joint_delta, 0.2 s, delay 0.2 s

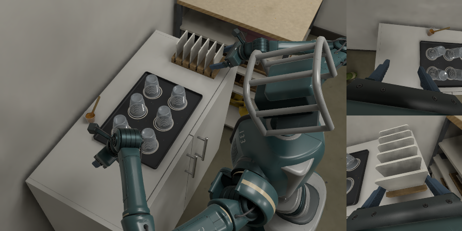R joints 96 113 -104 138 -126 43 38, 385 -412 863, 76 0 -65, 1 -100 1, 101. L joints 133 64 -113 118 -87 73 44, 469 261 991, 49 -9 -87, -17 -99 0, 76. Torso joints 263. Base. Camera 26 707 2002, 27 -54 -80, -88 -48 3

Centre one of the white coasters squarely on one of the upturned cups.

R510503543505554533473490 B500500500
